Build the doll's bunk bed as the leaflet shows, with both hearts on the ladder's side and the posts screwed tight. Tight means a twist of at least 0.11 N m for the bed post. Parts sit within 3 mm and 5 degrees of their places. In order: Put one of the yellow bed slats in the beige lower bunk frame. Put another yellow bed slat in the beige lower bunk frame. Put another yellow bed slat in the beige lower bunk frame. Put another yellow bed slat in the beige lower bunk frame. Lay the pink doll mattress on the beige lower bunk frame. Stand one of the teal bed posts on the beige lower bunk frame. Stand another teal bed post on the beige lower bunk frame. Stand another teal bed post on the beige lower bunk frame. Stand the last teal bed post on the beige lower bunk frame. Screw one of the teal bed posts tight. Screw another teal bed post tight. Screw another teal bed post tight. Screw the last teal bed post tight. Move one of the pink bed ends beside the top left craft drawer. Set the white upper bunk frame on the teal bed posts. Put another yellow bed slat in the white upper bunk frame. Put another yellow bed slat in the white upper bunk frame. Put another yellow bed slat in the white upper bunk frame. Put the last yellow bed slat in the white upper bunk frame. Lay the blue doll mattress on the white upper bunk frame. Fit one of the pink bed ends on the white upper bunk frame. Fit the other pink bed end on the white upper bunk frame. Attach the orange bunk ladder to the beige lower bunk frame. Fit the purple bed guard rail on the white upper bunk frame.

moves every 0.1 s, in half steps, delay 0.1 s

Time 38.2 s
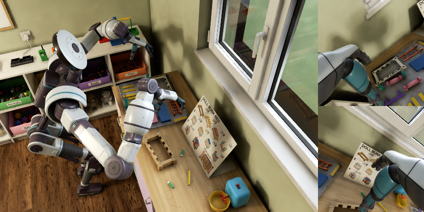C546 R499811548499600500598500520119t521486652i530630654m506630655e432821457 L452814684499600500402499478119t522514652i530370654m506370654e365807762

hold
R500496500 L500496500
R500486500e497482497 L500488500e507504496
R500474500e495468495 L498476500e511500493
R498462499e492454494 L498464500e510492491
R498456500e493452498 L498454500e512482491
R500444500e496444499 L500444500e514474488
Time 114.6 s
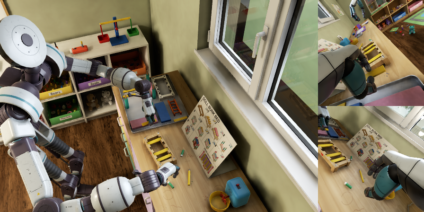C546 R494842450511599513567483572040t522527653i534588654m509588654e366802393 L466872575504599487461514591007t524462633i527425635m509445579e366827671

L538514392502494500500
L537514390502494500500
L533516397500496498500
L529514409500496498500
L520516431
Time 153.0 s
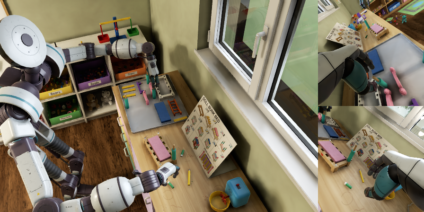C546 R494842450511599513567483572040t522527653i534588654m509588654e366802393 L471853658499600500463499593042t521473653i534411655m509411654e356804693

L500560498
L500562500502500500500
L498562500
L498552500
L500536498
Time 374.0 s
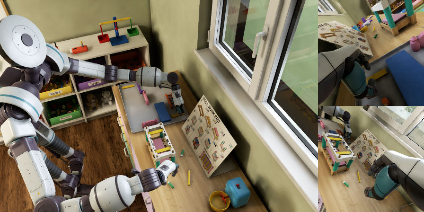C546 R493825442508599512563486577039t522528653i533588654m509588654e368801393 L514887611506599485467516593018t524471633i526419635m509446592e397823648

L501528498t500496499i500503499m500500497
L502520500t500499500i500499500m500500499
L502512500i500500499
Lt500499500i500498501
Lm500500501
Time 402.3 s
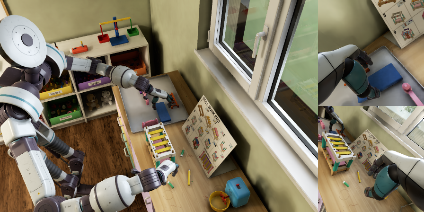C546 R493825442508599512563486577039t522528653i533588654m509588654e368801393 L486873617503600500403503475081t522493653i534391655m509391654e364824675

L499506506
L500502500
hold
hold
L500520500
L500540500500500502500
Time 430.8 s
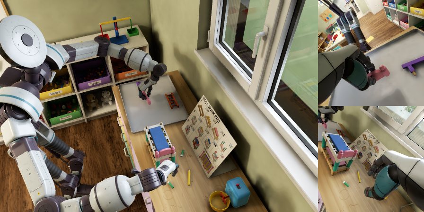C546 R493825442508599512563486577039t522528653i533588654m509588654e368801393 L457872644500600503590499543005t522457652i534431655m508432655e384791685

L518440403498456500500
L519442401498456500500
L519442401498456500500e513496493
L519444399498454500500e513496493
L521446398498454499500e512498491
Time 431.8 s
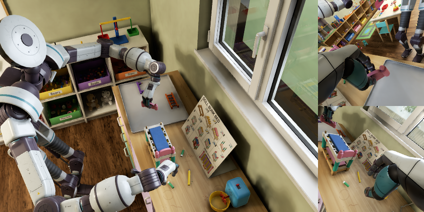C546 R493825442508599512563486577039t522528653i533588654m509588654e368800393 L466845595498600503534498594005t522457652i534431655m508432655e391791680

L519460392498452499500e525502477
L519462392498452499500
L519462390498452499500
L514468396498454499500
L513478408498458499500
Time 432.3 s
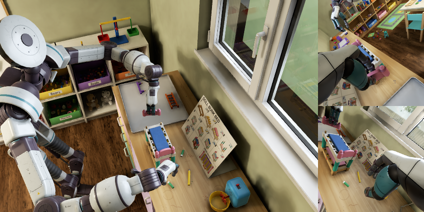C546 R493825442508599512563486577039t522528653i533588654m509588654e368800393 L471836568497600502494498600005t522457652i534431655m508432655e399793673

L510490432498468499500
L508500455497480497500t503469487i496516493m499517491
L505504476499488496500
hold
hold
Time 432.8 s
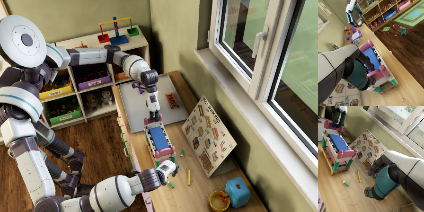C546 R493825442508599512563486577039t522528653i533588654m509588654e368800393 L474833552498600501470498595005t521457652i533431655m507432655e404795666

hold
hold
L500502500494506499500
L500506498491510496500
L500514500491510496500e490506509
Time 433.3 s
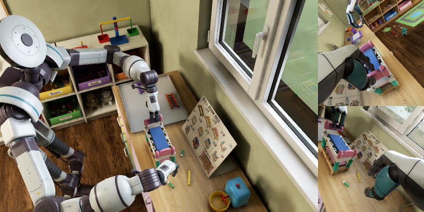C546 R493825442508599512563486577039t522528653i533588654m509588654e368800393 L473834552499600499472501596005t521457652i533431655m506432654e404795666

L500516498493508498500
L500518500
L500518500t502469488
L500518500
L500518500
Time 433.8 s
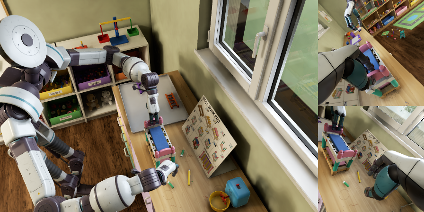C546 R493825442508599512563486577039t522528653i533588654m509588654e368801393 L473838552500600495476505597005t521457652i533431654m506432654e402797667

L500516500
L500516500
L500512500
L500508500
hold
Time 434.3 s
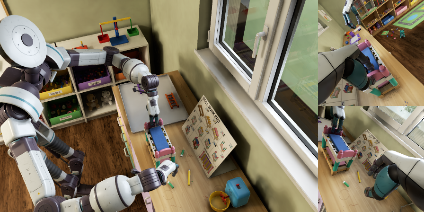C546 R493825442508599512563486577039t522528653i533588654m509588654e368801393 L473842552500600495476505597005t521457653i533431654m506432654e401799667

L500502500
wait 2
Lt501484495i499509497m501509496
Lt500501500i500501500m500501500
Li500499500m500499500
hold
Lt500500499i500499500m500499500
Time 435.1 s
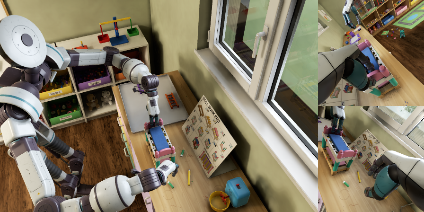C546 R493825442508599512563486577039t522528653i533588654m509588654e368801393 L473842552500600495476505597009t521460653i533429655m506431655e401799667

Li500499500m499499500
Lt500504500i500495500m499495500
Lt500508500i500490499m501488499
Lt501507501m502490500
Lt501502501i500495500m503494500
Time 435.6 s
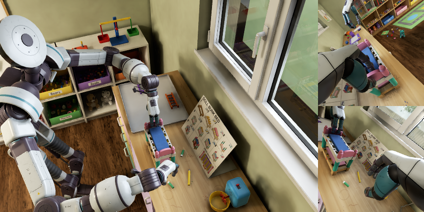C546 R493825442508599512563486577039t522528653i533588654m509588654e368801393 L473842552500600495476505597022t521465653i533422654m506423654e401799667

Lm502499500
Lt500497500i501501501
L500488500
L500468500t500499500
L500456500
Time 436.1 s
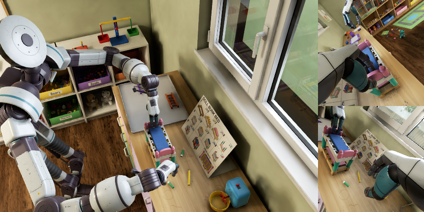C546 R493825442508599512563486577039t522528653i533588654m509588654e368801393 L473841552500600495476505597024t521464653i534420655m509420654e401799667

L500460500
L500474500
L500488500
hold
hold
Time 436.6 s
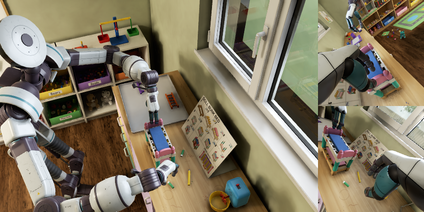C546 R493825442508599512563486577039t522528653i533588654m509588654e368801393 L473834552500600495476505597024t521464653i534420655m509420654e402796667

hold
Li500499500
Lt500505501i499492501m500504497
Lt500520503i497476503m498518483
Lt500537501i494463501m499525462
Lt501540498i491465498m500521448
Lt500531496i491473495
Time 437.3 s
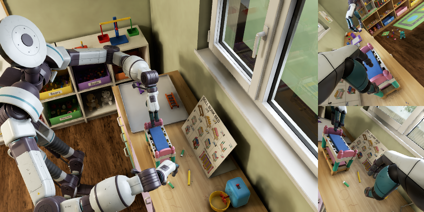C546 R493825442508599512563486577039t522528653i533588654m509588654e368801393 L473834552500600495476505597054t521490656i530390658m507442626e402796667

Li493486496
Lt500507498m501500494
Lm500499495
L501498504500498500500t500495501i500501500m500499496
L507494527502488500500t500491501i500505501
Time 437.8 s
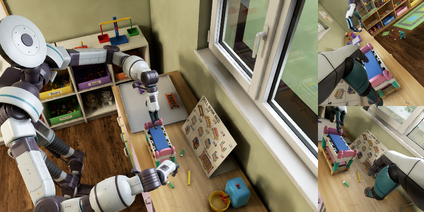C546 R493825442508599512563486577039t522528653i533588654m509588654e368801393 L473834552500600495476505597084t521513652i521370653m508446594e402796667

L514488556504474501500t500489501i500508502
L518490584507462502500t500489500i500509501e463470552
L522498598507456502500t500489500i500510501e458468555
L523514603507454504500t500489500i500511500
L523530602507454504500i500511500
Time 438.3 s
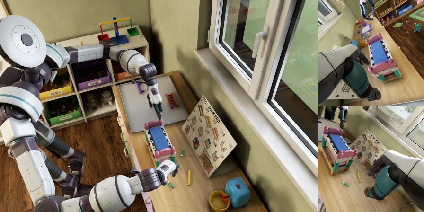C546 R493825442508599512563485577039t522528653i533588654m509588654e368800393 L477832569499600499451500587061t522496653i522384655m508446593e396791676

L524544597507454504500t500493500i500511500
L523552595507454504500t500494500i500503500m500500499
L521558596507454504500t500483499i501513500m500500497
L520558598507454504500t500499500i500502500m501500500
L520558598507456504500t500494500i500508500m500500499e468494522
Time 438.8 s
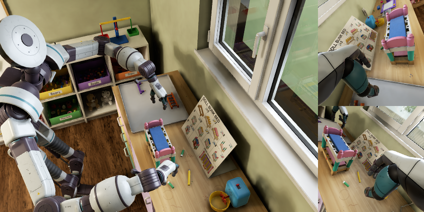C546 R493825442508599512563486577039t522528653i533588654m509588654e368801393 L482844594494600504421493561038t522481653i522399655m508446592e385790686

L522558598506456507500t500507501i499496500m500500502e474494519
L521558596506456507500m500500501
L522560598506454507500t500505500
L522560598503454505500i500499500
L522558598503456505500
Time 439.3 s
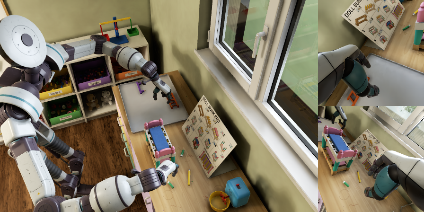C546 R493825442508599512563486577039t522528653i533588654m509588654e368801393 L487858618486599504404486525045t521487654i521397655m509446593e378789690

L520560598504456507500
L521560596502456508500e496508499
L519558588501460506500
L519550578501466506500
L512538557501474504500
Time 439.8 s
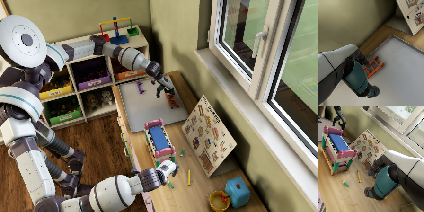C546 R493825442508599512563486577039t522528653i533588654m509588654e368801393 L491872642480598498403480490045t522487653i521397655m509446593e376792690

L509524537500482502500
L504512517
L501502506502498500500
L500500500
hold
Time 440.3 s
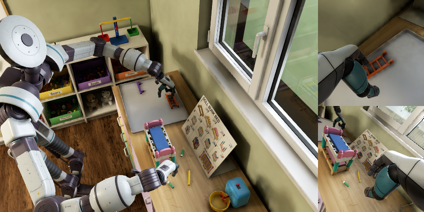C546 R493825442508599512563486577039t522528653i533588654m509588654e368801393 L493876649478598496405478479045t522487653i521397655m509446593e376794689

hold
L516496482502498493500
L532490461503496487500
L545490440504494483500
L550494434505494480500
L548500437507494480500e532528463
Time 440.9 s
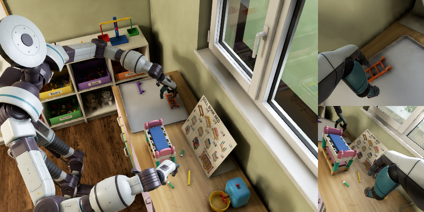C546 R493825442508599512563486577039t522528653i533588654m509588654e368801393 L498875643485599497404485476045t522487653i521397655m509446593e379796686

L544504444506494482500
L533504459505496486500
L520508472504498491500
L509504487
hold
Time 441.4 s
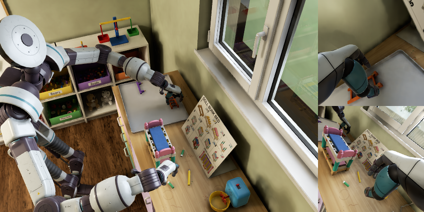C546 R493825442508599512563486577039t522528653i533588654m509588654e368800393 L509876631498600502404499472045t522487653i521397655m509446593e385802679

hold
hold
hold
L500518500
L500536500498500499500
L498550500
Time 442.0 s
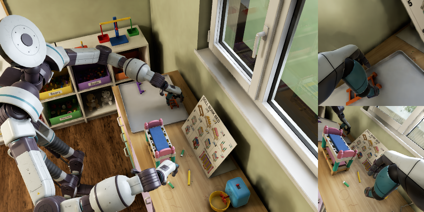C546 R493825442508599512563486577039t522528653i533588654m509588654e368800393 L509878630499600502404500472045t522487653i521397655m509446593e385803678

L500544502
L500534500500498498500
L500520500
L500508500
L500502500
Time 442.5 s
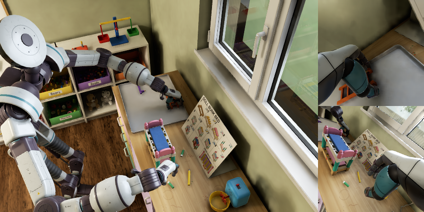C546 R493825442508599512563486577039t522528653i533588654m509588654e368800393 L509887630500600501404500471045t522487653i521397655m509446593e384808676

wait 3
Lt500496500i500503500
Lt500495500i500505500
Lt500495500
Lt500496500i500505500
Lt499496500i500505500
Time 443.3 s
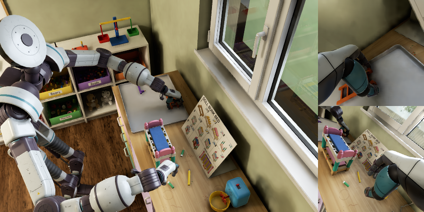C546 R493825442508599512563486577039t522528653i533588654m509588654e368800393 L509887630500600501404500471039t522483653i521401655m509446593e384808675

Li500505500
Lt500496500i501506500
Lt500498500i500503500m500500499
Lt501497500m500500497
Lm500501496
L500492502t501495499i501504499m500500496
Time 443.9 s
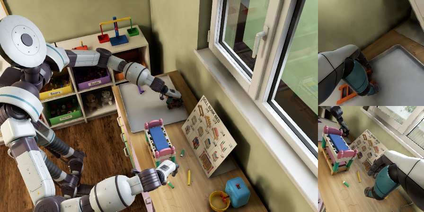C546 R493825442508599512563486577039t522528653i533588654m509588654e368800393 L509887630500600501404500471035t521481654i521405655m509446592e384808675

L499480504m500500496
L498464509e500478516
L497456511
L496450515
L496450515
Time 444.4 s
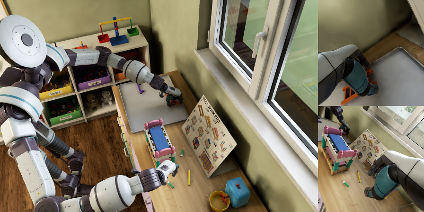C546 R493825442508599512563486577039t522528653i533588654m509588654e368801393 L509881632500600501404501471034t522480653i522405654m509446587e384804678

L495450520
L494450524
L493452529
L493454531
L492458533
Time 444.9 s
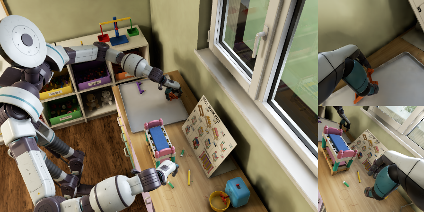C546 R493825442508599512563486577039t522528653i533588654m509588654e368801393 L507868637500600501404501471034t522480653i522405654m509446586e381799684

L490460535e486466526
L489462538
L490464542
L488468542
L488470544
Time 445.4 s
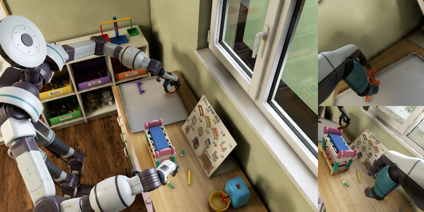C546 R493825442508599512563486577039t522528653i533588654m509588654e368801393 L504859646500600501404501471034t522480653i522405654m509446586e377791690

L488472542
L489472540
L490470533
L494468524
L497472513
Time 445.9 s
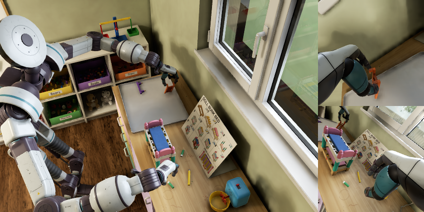C546 R493825442508599512563486577039t522528653i533588654m509588654e368801393 L501851656500600501404501471034t522480653i522405654m509446586e372785695

L499476506
L500486500
hold
hold
hold
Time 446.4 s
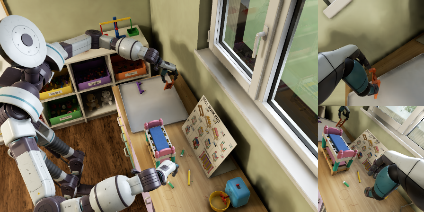C546 R493825442508599512563486577039t522528653i533588654m509588654e368801393 L501846657500600501404500471034t522480653i522405654m509446586e371783696

L487492479496510501500t500494500i500506500
L474486453494522499500t501489499i501512499m500499498
L463478431489530498500t501482498i502518498m500499497
L456478420487534499500t501481497i502519497m500500496e478476518
L453476415485536499500m500500496
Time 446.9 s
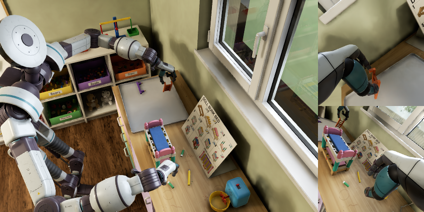C546 R493825442508599512563486577039t522528653i533588654m509588654e368801393 L497844649500600497401500483033t522480653i521407655m509445585e368781698

L452476413485538499500t501481497m500500496
L454476412484538502500
L454478412484538502500m500499498
L454482412484538504500
L454482412484540504500
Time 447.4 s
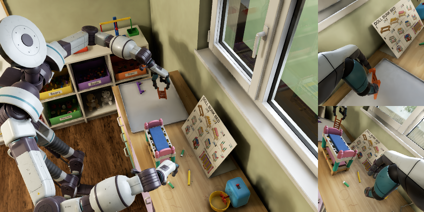C546 R493825442508599512563486577039t522528653i533588654m509588654e368801393 L486838627498599486401500515033t522479653i521407655m509445580e365778700

L454484412485540506500
L456486412485538508500
L455490410485538508500e523514486
L455492410485540508500
L454494412486540510500
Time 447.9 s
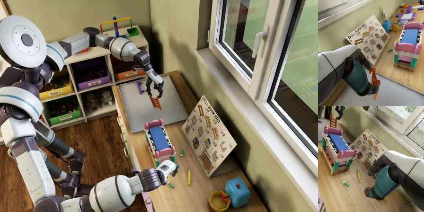C546 R493825442508599512563486577039t522528653i533588654m509588654e368801393 L474835605488597477411500546033t522479653i521407655m509444579e368780699

L455494410488540509500
L456496412488538511500
L455496410488538511500
L455496410489538513500
L455496408491540513500
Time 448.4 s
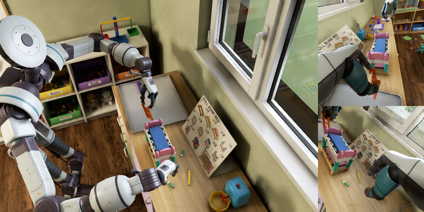C546 R493825442508599512563486577039t522528653i533588654m509588654e368801393 L462833583473593474431500572033t522479653i521407655m509444579e377788691

L455498410493540512500e559536445
L455502410493538512500e558534441
L462508410493534512500e556536435
L472514412495530512500e557538431
L490518416496522509500
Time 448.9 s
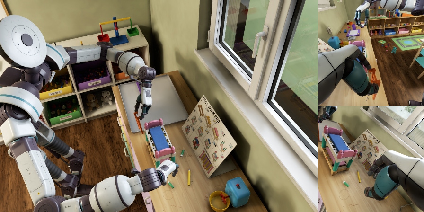C546 R493825442508599512563486577039t522528653i533588654m509588654e368800393 L451833560456588479458500591033t522479653i521407655m509444579e390797678

L505518419498514507500
L520516421
L529516423500502500500
L531514423
L533514424
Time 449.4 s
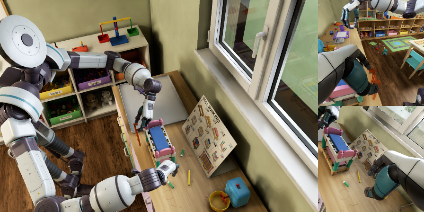C546 R493825442508599512563486577039t522528653i533588654m509588654e368801393 L453838540449585483469500595033t522479653i521407655m509444579e403805660

L534514428e538506437
L534514436
L532510447
L533508459
L536506469
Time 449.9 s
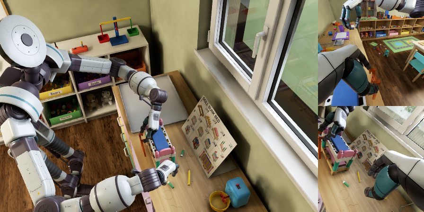C546 R493825442508599512563486577039t522528653i533588654m509588654e368800393 L461841523449585484469500595033t522479653i521407655m509444579e413807644

L533508474
L529506476
L528504479
L521502485
L514502490
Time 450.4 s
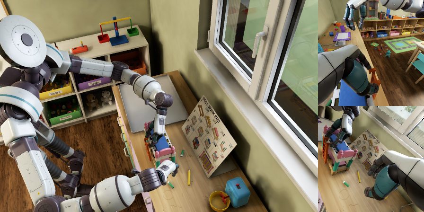C546 R493825442508599512563486577039t522528653i533588654m509588654e368800393 L469843517450585483469500595033t522479653i521407655m509444579e417807635

hold
hold
hold
L507502502499500502500
L513504503497500505500
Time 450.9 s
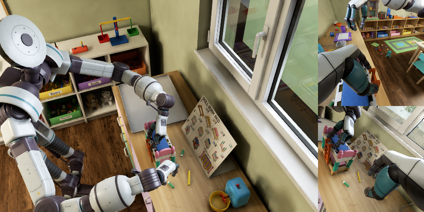C546 R493825442508599512563486577039t522528653i533588654m509588654e368800393 L471843515450585483469500595033t522479653i521407655m509444579e418807633

L515506504498500507500
L514508505498502507500
L512510505498502507500
L507512502
L500512500
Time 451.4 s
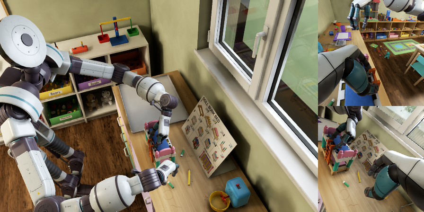C546 R493825442508599512563486577039t522528653i533588654m509588654e368800393 L474844517446582482469501595033t522479653i521407655m509444579e419808630

L500510500
L500508500
L500506500
hold
hold
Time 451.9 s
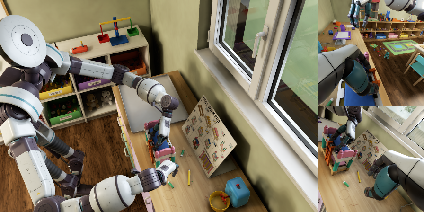C546 R493825442508599512563486577039t522528653i533588654m509588654e368800393 L474847517445582482469501595033t522479653i521407655m509444579e418809629

hold
Lt500491499i501510499
Lt500499500i500501500
Lt500501500i500499500
hold
Lt500501500i500499500
Lt500501500
Lt500505500i500495500m500500501
Lt499508500i500492500m500501506
